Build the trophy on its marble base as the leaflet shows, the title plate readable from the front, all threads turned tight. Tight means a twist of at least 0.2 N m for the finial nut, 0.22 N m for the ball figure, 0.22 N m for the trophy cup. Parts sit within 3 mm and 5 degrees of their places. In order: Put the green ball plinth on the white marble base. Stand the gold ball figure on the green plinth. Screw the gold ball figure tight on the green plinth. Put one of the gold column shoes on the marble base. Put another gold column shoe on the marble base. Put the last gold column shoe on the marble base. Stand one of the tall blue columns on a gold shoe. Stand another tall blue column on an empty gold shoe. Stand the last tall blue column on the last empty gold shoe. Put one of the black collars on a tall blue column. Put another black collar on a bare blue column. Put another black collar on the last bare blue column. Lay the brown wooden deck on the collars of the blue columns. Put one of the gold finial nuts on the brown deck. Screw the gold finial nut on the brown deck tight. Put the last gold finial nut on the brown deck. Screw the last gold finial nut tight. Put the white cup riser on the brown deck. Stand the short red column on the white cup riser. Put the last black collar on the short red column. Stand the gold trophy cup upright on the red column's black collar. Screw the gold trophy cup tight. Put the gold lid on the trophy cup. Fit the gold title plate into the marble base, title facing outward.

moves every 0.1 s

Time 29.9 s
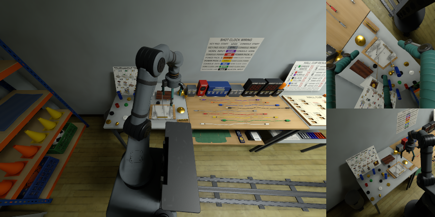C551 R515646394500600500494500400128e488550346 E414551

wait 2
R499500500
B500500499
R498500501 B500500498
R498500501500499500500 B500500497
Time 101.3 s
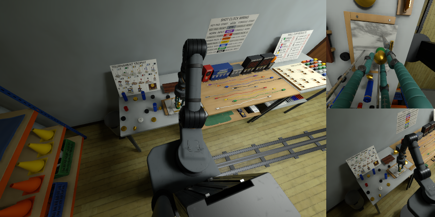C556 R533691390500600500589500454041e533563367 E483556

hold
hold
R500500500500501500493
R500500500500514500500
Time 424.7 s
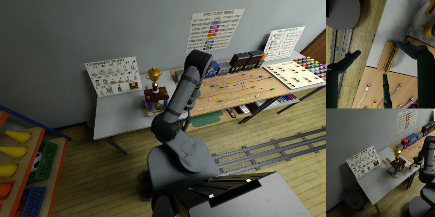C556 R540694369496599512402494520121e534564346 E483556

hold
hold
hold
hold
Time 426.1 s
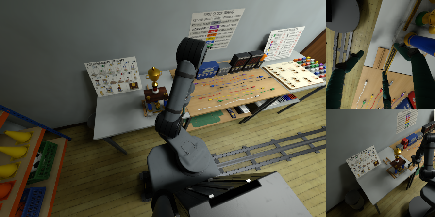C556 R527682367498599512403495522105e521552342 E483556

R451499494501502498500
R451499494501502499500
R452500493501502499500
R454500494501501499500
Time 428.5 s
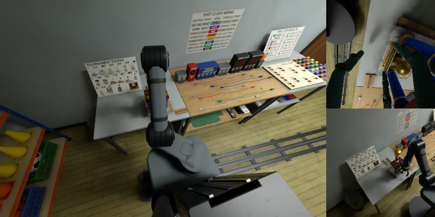C556 R493686364503599514404499527105e492556339 E483556

hold
hold
hold
R500500500
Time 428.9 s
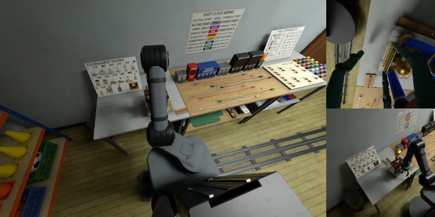C556 R493686364503599513404499527105e492556339 E483556

hold
R500499500
R500498500
R500499501501499501500
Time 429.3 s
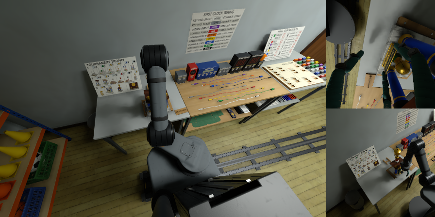C556 R493686364503599513404499527105e492555339 E483556

R500501501502499502500
R500503500
R500504499
R500505500
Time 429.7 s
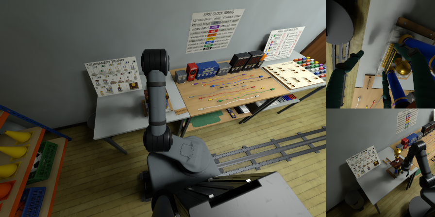C556 R492687364501599515403497526105e493557336 E483556

R500500501
R501500501
hold
R500501499
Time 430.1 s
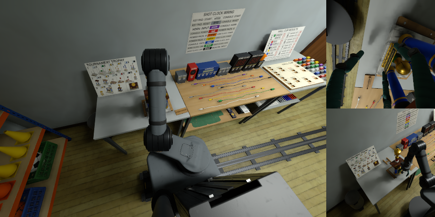C556 R493687364501599515403497526105e493557336 E483556

hold
hold
R501501500
hold
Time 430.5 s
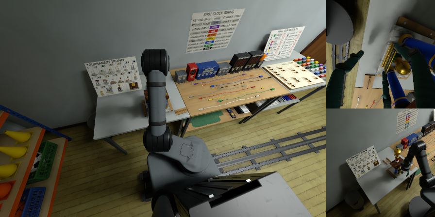C556 R493687364501599515403497526105e493557336 E483556

R501500500
R500498499
R499497499
R499500499
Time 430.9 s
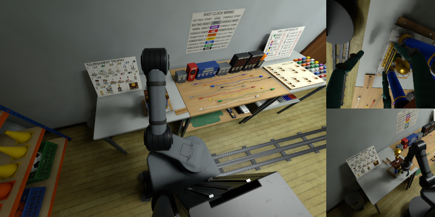C556 R493686364501599515403497526105e492556336 E483556

R500504500
R500505500500500501500
R500500500500500500500
R500500500
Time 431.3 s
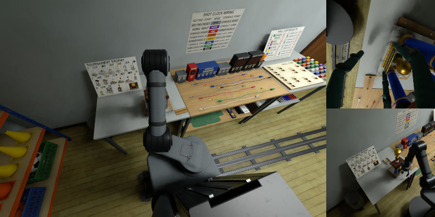C556 R493686364501599515403497526105e493557336 E483556

hold
hold
hold
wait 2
R501500500
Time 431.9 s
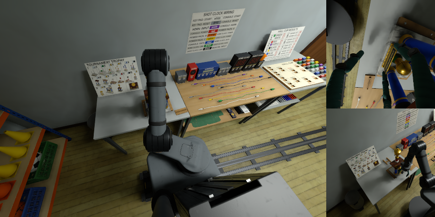C556 R493687364501599515403497526105e493557336 E483556

R501499501501500500500
R500498501
R499497502500499501500
R499500502
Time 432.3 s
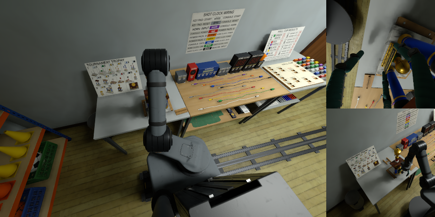C556 R493686365500599516403496525105e493556335 E483556

R500504501
R500504500500500501500
R499502499
R500500500500500499500
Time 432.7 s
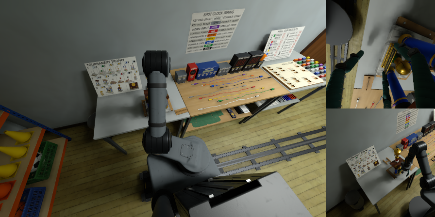C556 R493687365499599516403495525105e494558335 E483556

hold
hold
hold
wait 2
R501500500
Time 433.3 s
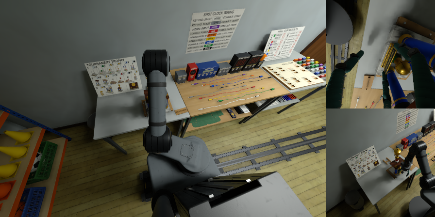C556 R493687365500599515403496525105e493557336 E483556

R501499500
R501498499
R500497497
R501497496
